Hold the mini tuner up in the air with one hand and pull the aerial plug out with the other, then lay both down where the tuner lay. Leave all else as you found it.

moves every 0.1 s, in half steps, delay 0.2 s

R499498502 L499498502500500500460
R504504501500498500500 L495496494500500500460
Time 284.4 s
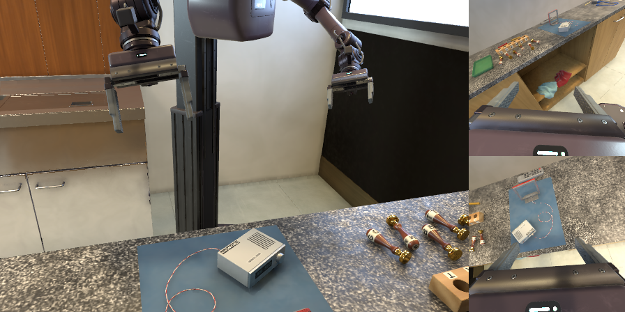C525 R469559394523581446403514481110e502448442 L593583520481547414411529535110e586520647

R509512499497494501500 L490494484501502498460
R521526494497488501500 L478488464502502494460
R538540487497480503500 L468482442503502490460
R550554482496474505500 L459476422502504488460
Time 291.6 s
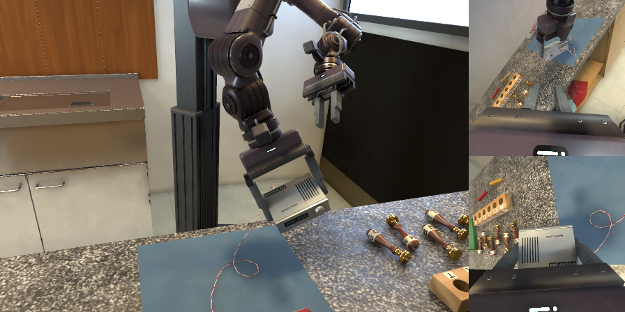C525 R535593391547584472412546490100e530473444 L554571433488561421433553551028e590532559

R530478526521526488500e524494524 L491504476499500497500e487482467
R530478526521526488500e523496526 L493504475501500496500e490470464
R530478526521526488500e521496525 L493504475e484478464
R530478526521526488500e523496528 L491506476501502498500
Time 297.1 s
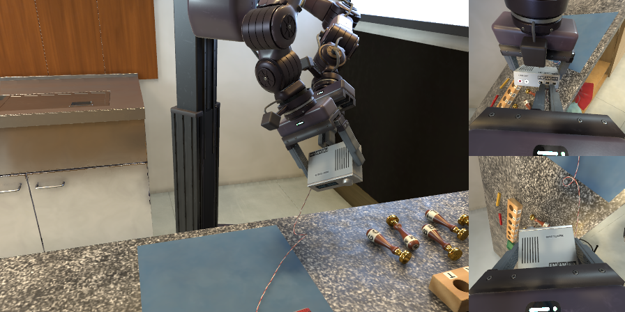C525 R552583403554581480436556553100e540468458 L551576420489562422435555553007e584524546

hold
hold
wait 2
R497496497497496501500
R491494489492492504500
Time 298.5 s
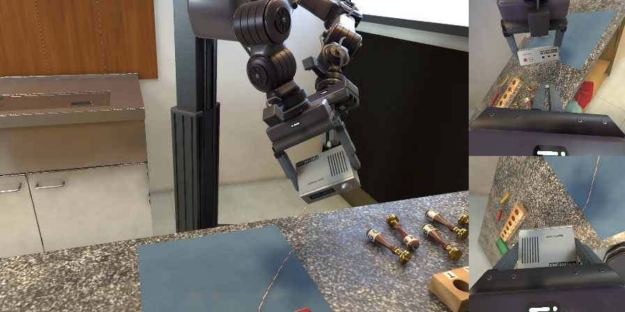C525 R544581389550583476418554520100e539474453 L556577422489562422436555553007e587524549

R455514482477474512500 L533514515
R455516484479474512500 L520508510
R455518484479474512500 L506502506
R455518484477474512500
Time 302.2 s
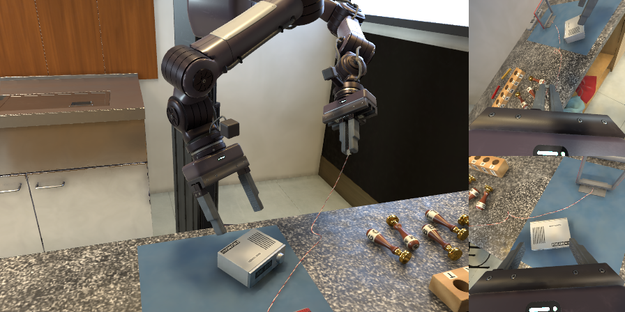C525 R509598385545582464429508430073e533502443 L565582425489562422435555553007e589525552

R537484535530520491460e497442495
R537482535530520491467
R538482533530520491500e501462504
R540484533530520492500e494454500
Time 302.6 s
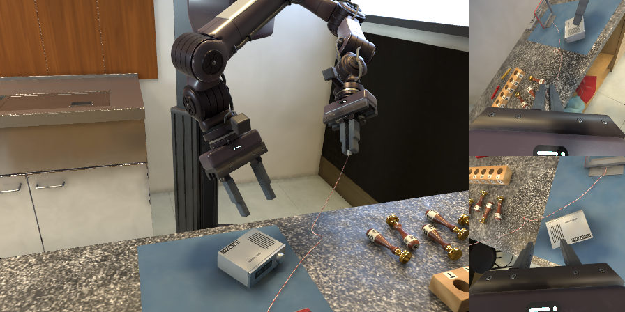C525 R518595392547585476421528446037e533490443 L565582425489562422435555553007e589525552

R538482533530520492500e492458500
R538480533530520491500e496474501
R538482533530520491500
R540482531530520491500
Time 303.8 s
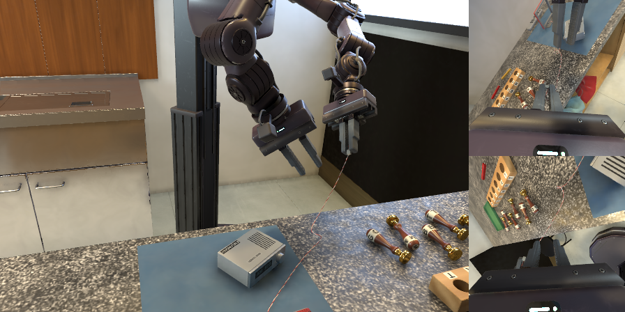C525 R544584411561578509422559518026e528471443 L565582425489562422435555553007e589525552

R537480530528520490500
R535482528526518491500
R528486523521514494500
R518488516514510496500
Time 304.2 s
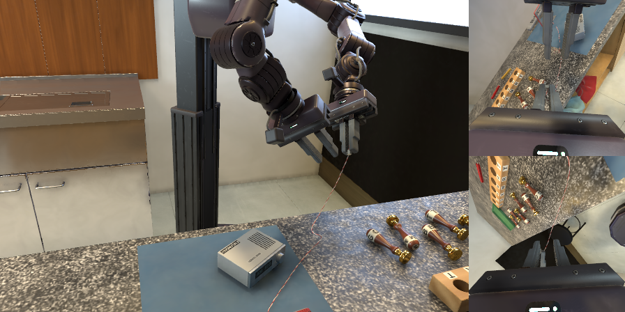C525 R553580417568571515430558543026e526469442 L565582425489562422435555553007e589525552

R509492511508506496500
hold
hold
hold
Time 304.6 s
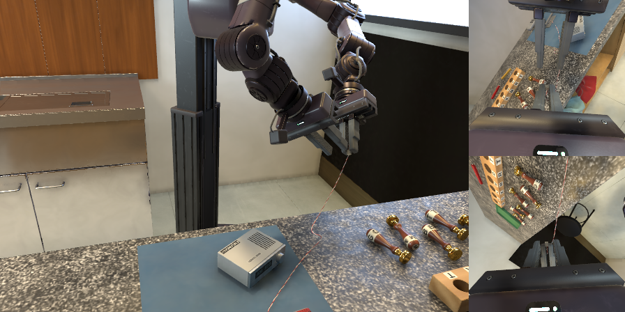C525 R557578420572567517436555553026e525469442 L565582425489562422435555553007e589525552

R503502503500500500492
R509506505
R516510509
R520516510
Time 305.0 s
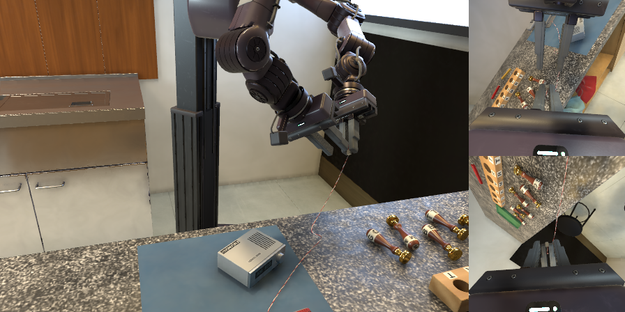C525 R558579420572567517436555553024e525469442 L565582425489562422435555553007e589525552

R520516510
R518512510
R514508509
R510506509
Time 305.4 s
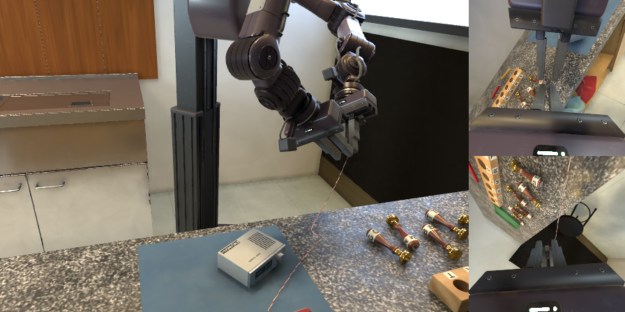C525 R563583421572567517436555553018e527472443 L565582425489562422435555553007e589525552

R506504508
R503500505
R501498504
hold
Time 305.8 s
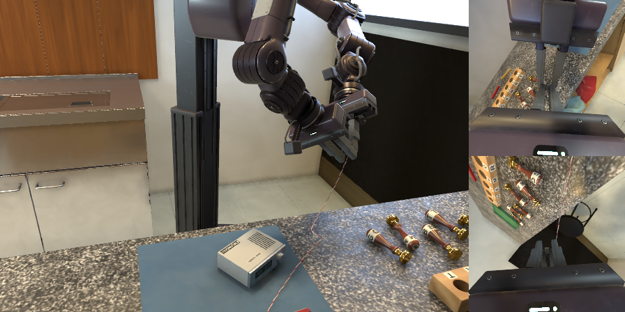C525 R565584422572567517436555553018e528472443 L565582425489562422435555553007e589525552

hold
R499498502500500500482
hold
hold
hold
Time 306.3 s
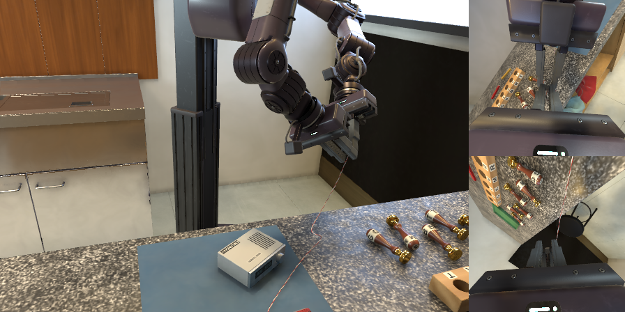C525 R565584422572567517436555553017e528473443 L565582425489562422435555553007e589525552

hold
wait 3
L499498504498500499523
hold
hold
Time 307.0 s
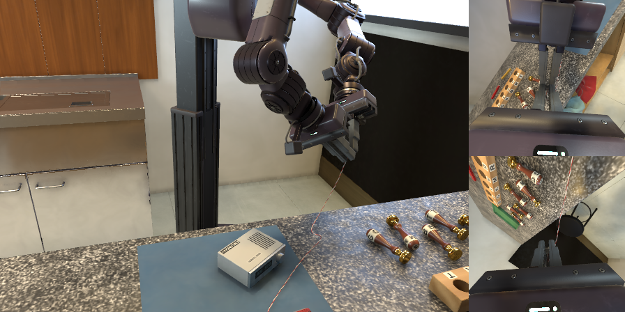C525 R565584422572567517436555553007e528473443 L565582425489561422436556553007e589525553

hold
hold
hold
R493500502497498501500 L500494506500500500530
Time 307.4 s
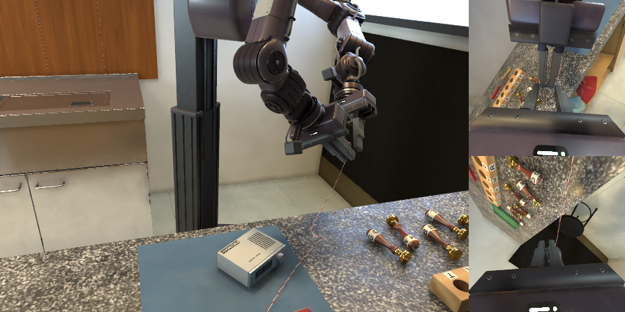C525 R565584422572567517436555553007e528473443 L565582425489561422436556552030e589525553

R486502498493496502500 L499488510
R476506490486492506500 L496480520
R461512484479486508500 L494468532
R450516478474484511500 L494456540
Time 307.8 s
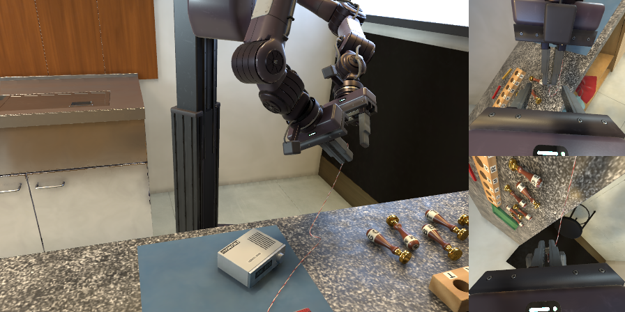C525 R562585421570570516433556548007e529473443 L565580427489561422436556552060e591525554

R445518475471482512500 L493450544
R444520472471482512500 L490452545
R442520471471482512500 L491456541e519492527
R442518470471482512500 L494464532e513496519
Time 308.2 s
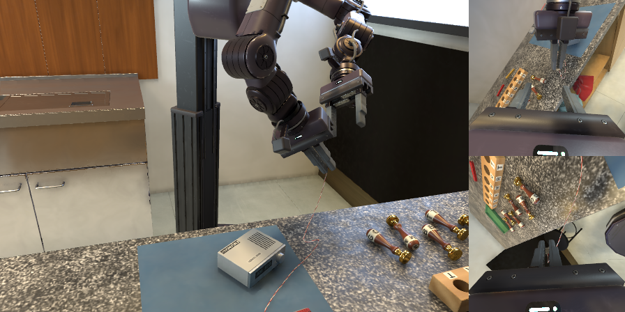C525 R550590415561578509423558526007e531475444 L564570436489561422436556552060e597522562

R444518470469482511500 L495476522
R444518472469482513500 L496486511
R444518472471482514500
R444518470471482512500
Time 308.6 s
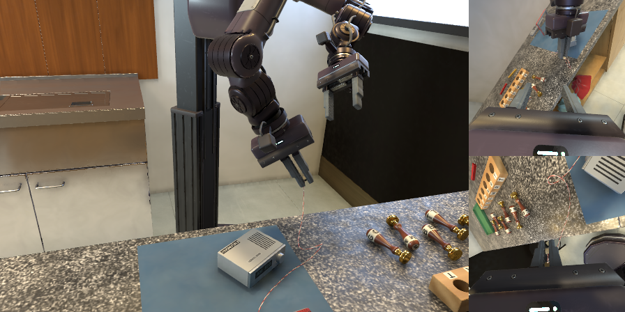C525 R538594408553585499415553501007e532479444 L563565440489561422436556552060e600521565

R444518470471482512500
R446516473471482512500 L499498504
R444516472469482511500
R444516470469482511500
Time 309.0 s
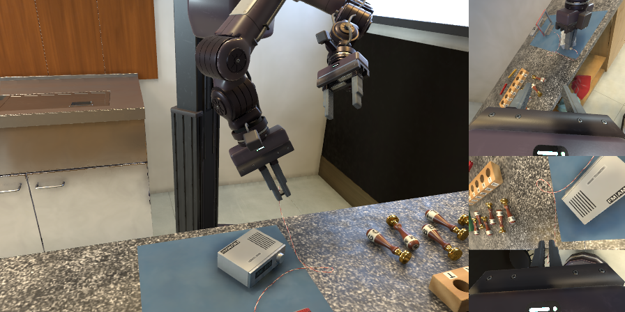C525 R526598401546588487412542479007e533484444 L563565440489561422436556552060e600521565

R444514470471482512500
R444514470471482512500
R446516471469482511500
R446514471469482511500
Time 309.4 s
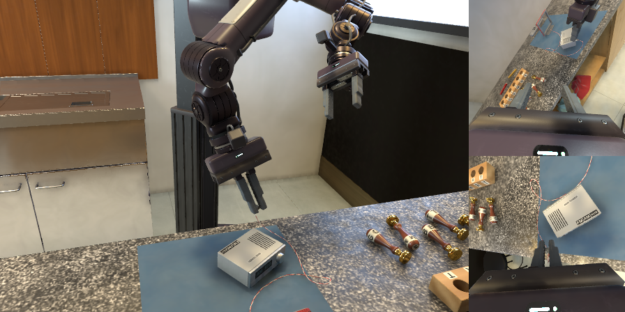C525 R513602394540588473413527458007e532491442 L563565440489561422436556552060e600521566

R446514471469482511500
R449514474471484512500
R457516478476486509500
R469518484483490507500e482526490
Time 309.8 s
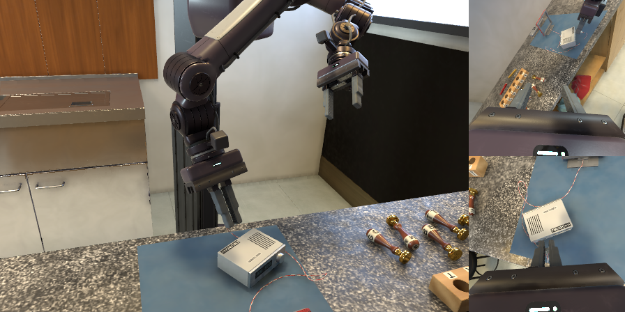C525 R502606387537583459419508443007e529499439 L563565440489561422436556552060e600521566

R484520491491494503500e486518491
R497522497
R499522502
R499518502
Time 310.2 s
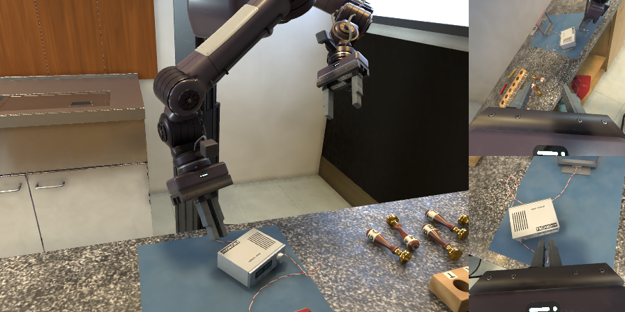C525 R498611384537581454422501438007e525504437 L563565440489561422436556552060e600521566

R501512503
R501508503
R499502504499500502500
hold
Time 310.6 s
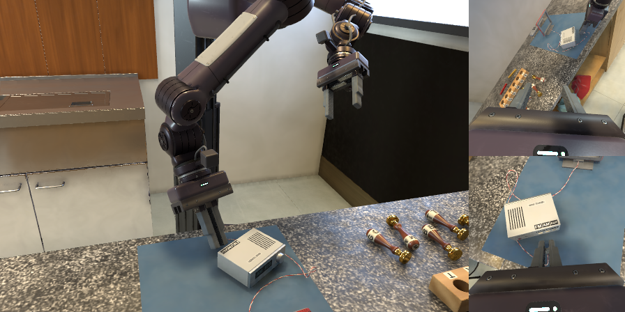C525 R498615384537581454422501438007e525506437 L563565440489561422436556552060e600521566

hold
hold
R499498502500500500515
hold
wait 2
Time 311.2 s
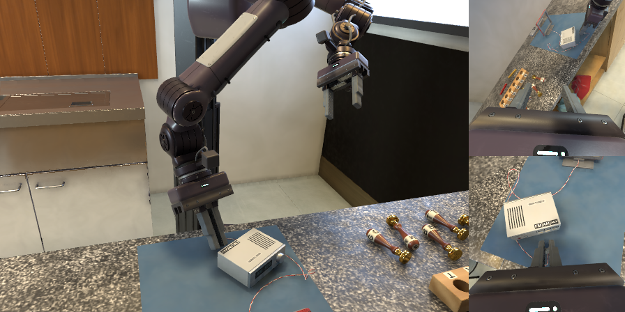C525 R498615384536581454422500438007e525506437 L563565440489561422436556552060e600521566

hold
hold
R499492504498502499500
R497480503499504497500
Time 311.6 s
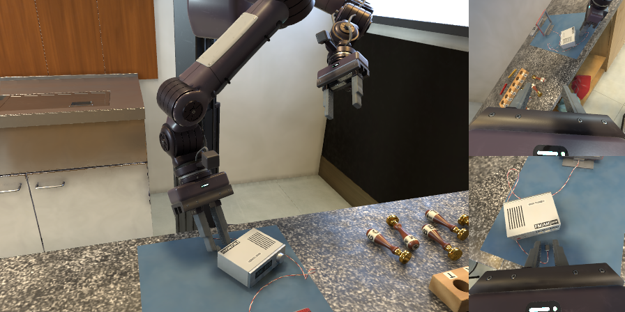C525 R498615384536581454422500438022e525506437 L563565440489561422436556552060e600521566

R497462503497506497537
R496444505495510496500
R494430505493514496500
R497422503491516495500
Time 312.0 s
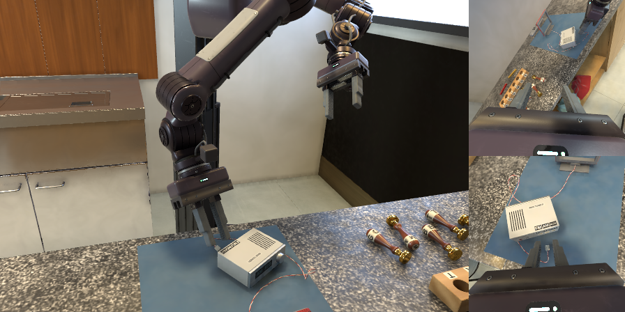C525 R498609384536580451419500441023e527501438 L563565440489561422436556552060e600521566

R497422501493516496500
R498426499493514496500
R496440499493512496500
R498458499494508498500e507466511
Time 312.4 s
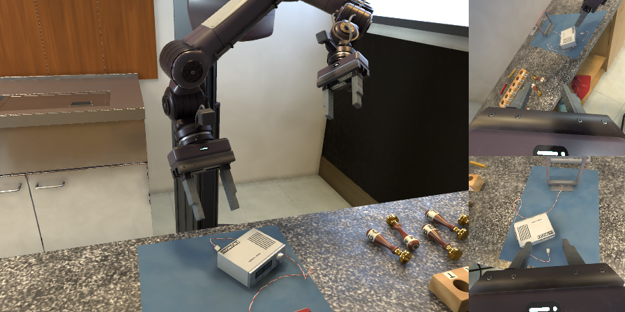C525 R497593384532576443413499451059e531489441 L563565440489561422436556552060e600521566

R497476501498506499500e504476508
Re501490503
hold
hold
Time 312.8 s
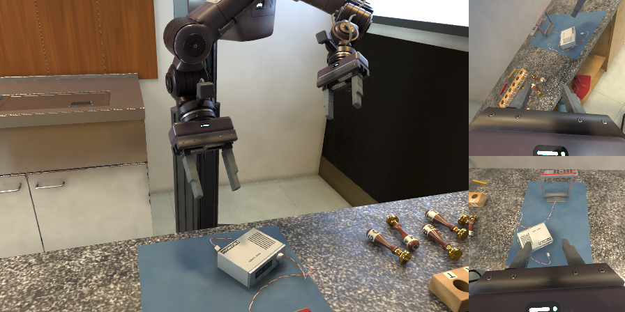C525 R497585384529574439410499456059e532483443 L563565440489561422436556552060e600521565

hold
hold
hold
hold
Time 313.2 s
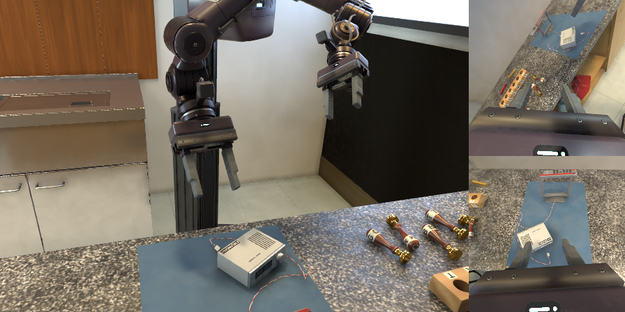C525 R497585384529574439410499456059e532483443 L563565440489561422436556552060e600521566

hold
hold
hold
hold
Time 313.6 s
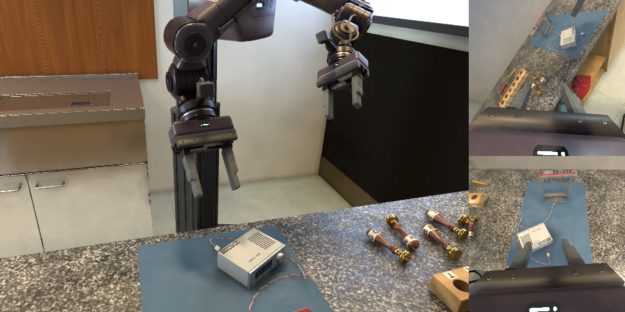C525 R497585384529574439410499456059e532483443 L563565440489561422436556552060e600521566

done
